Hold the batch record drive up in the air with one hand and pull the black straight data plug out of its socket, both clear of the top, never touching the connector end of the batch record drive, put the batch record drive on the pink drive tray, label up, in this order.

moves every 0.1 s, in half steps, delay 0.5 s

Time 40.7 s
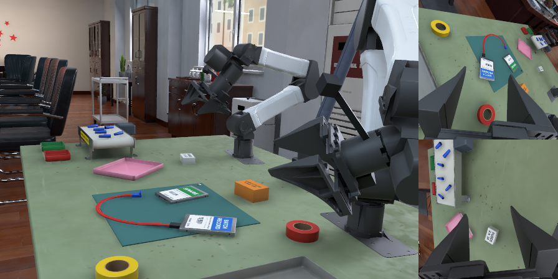C511 R486539581440579510566543561075 L526536401420548536521466591075

hold
L500502502496502501500
L499504504492508499500
L497508507484518500500
L494512511472530500500
L490514518460542502500
L489516522450552501500
L489518522444558504500
L489518522442562506500
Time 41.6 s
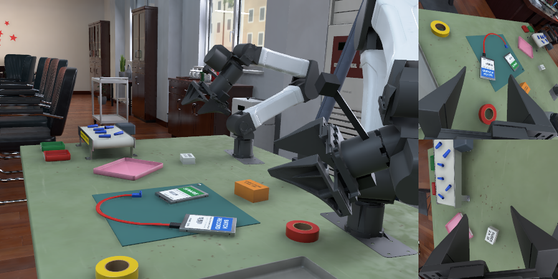C511 R487539581440579510566543561075 L525536402422549538526471592075

L487518522445564508500
L485518522445564508500
L485518522443564510500
L487518522443566512500
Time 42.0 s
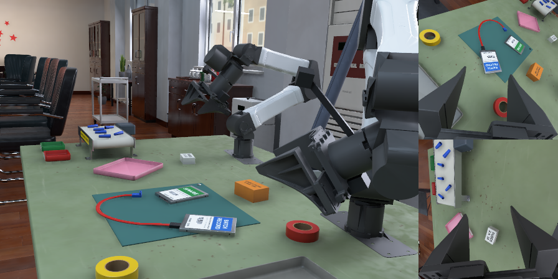C511 R486539581440579510566543561075 L523539405434561544555499583075

L485516522444566516500
L485516520446566516500
L483516523446566518500
L483518521446566518500
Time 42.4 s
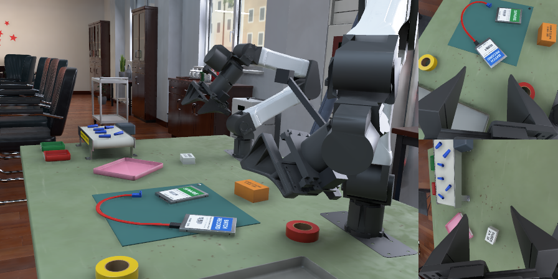C511 R487539581440579510566543561075 L520543410449574544583529547075

L483520521446566520500
L481522519445568522500
L481526521447566524500
L483530523447566524500
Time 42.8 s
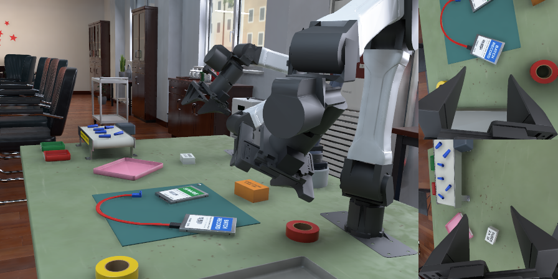C511 R487539581440579510566543561075 L517546415458583536588547493075

L483532525447564524500
L481534525447566526500
L479538525449564528500
L481540521451560527500
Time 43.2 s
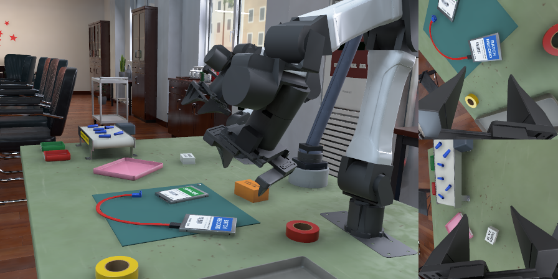C511 R487539581440579510566543561075 L513550419458588523564547439075

L483536519457550524500
L484528514465542521500
L488522512474530518500
L493516507484520513500
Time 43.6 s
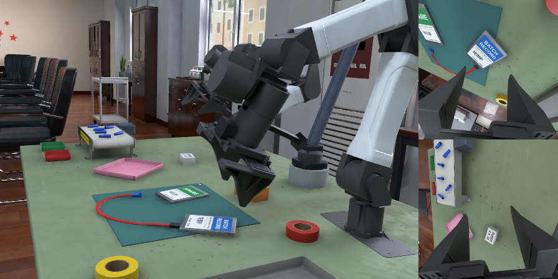C511 R486539581440579510566543561075 L509557424450586513523527406075

L497510505491512507500
hold
hold
hold
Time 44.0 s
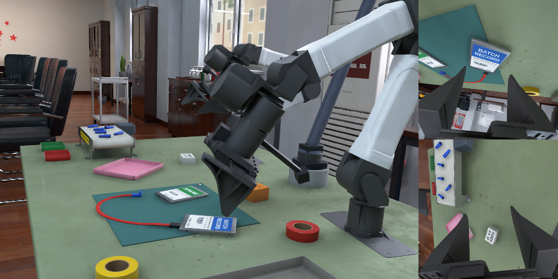C511 R487539581440579510566543561075 L506563427441580508492504400075

L496504503498500502500
L491508505499500504500
L483514509501500506500
L479520509501498508500
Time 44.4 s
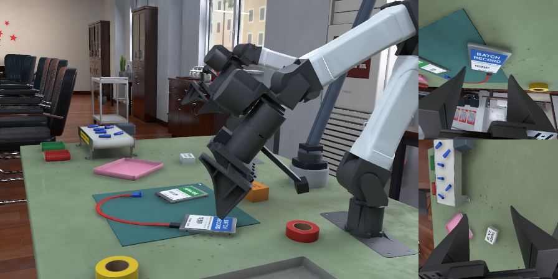C511 R487539581440579510566543561075 L506564428439579508487500401075

L487520506
L496516503
hold
hold
hold
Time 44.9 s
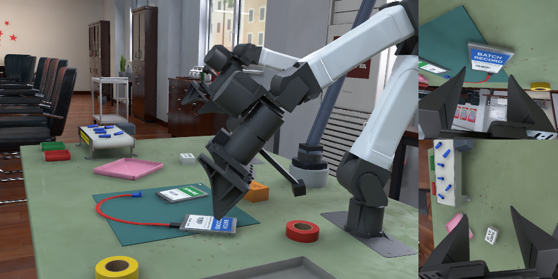C511 R487539581440579510566543561075 L503566429436576508487500401075

L502514502
R500500498 L502524500
R500500484497500496500 L502528500
R501500465495500491500 L500522500500500500481
